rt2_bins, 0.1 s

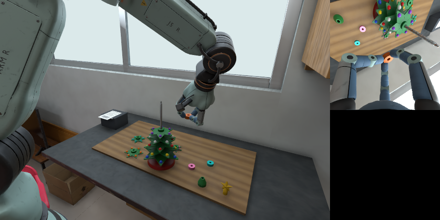R 457 -156 242, 30 43 -85, 49 70 52, 20, tips 0 -12 132, 19 10 147, -18 9 147. Base. Camera -35 -435 482, 73 58 -36, 62 -78 0

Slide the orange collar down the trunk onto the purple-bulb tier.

0 124 141 140 129 128 118 246 128 128 128 128 128 128 128 128 128 128 128 128
